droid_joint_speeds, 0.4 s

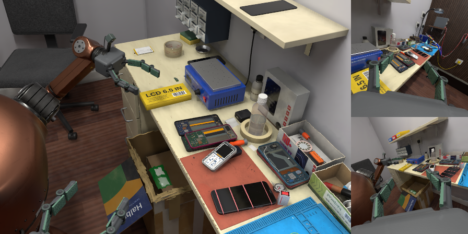R joints 61 49 -14 122 -66 55 -27, 500 30 199, -6 99 -14, 100 6 -3, 104. L joints -24 25 85 131 -60 64 -40, 362 504 153, 97 -19 -16, -20 -98 -5, 101. Torso joints 85. Camera 792 -261 722, -30 71 -64, 92 39 0

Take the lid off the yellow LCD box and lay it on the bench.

[0.61, -0.23, -0.62, -0.04, -0.70, -0.17, 0.76, 0.25, -0.44, 0.34, -0.01, -0.10, -0.27, -0.10, 0.62, 0.28, 0.000]
